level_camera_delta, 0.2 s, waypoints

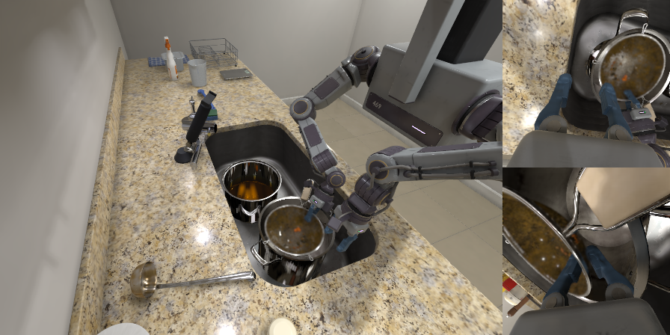R 225 713 535, -41 85 -33, 65 53 54, 1. L 231 544 346, -24 97 -8, -34 -1 94, 40. Base. Camera 901, 1 66 75, 100 -1 0

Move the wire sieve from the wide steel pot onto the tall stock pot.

R500503502500500500499 L500500500499502499500 B500500500
